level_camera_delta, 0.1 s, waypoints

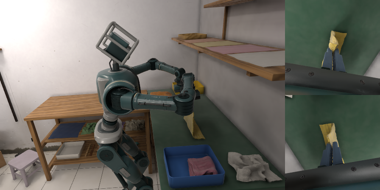R 272 513 1015, 11 99 0, -99 11 -1, 4. L 268 538 1240, 11 99 -1, 99 -11 1, 4. Base. Camera 723, -3 36 93, 100 7 0

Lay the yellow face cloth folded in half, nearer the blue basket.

R489507500500501502503 L490507500500502501496 B500500500
